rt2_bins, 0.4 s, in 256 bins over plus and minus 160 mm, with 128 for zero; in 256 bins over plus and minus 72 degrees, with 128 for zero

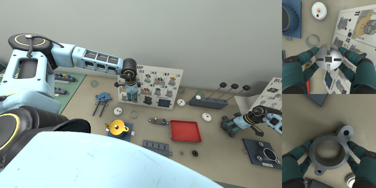R 491 -469 798, 0 0 -100, -74 67 0, 76, tips 19 -45 131, 19 46 131, -19 47 131, -19 -46 131. L 397 189 940, 0 0 -100, 92 40 0, 41, tips 19 28 130, 19 -30 131, -19 -27 131, -19 26 130. Base. Head 21 57. Camera 120 25 1446, 51 20 -84, 37 -93 0

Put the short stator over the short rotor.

0 127 132 137 128 128 130 129 128 161 119 128 80 110 128 80 110 128 173 111 128 128 128 128 128 128 195 128 129 128 129 128 127 129 128 127 129 128 129 128 128 128 128 128
